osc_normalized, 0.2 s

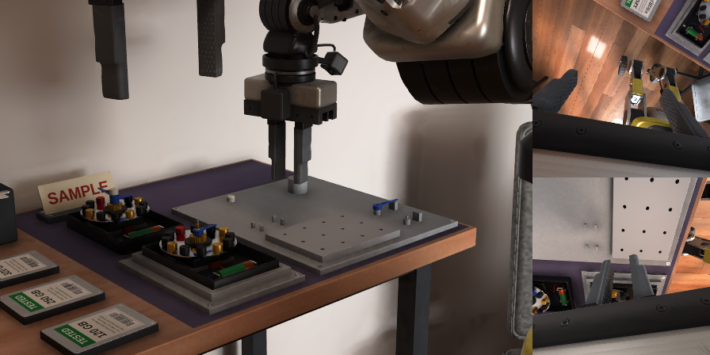R 410 -88 950, 0 0 -100, -100 -3 -1, 23. L 298 271 1142, 0 0 -100, 0 -100 0, 110. Base. Camera -190 824 1266, 55 -79 -28, -82 -57 -1

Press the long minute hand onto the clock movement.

[-0.087, -0.272, -0.030, -0.004, 0.004, -0.021, 0.59, 0.000, 0.000, 0.000, 0.000, 0.000, 0.000, -1.00, 0.000, 0.000, 0.000]
